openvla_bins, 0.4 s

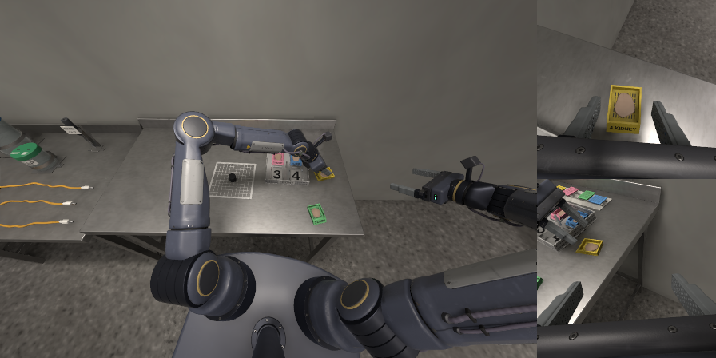R 465 0 604, -42 -25 87, 86 -43 29, 110. L 235 -53 753, 64 30 71, 25 79 -56, 63. Base. Camera 656, 0 -57 -82

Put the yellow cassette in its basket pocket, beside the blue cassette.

128 128 128 128 128 128 255 144 133 143 130 129 127 146 128 128 128
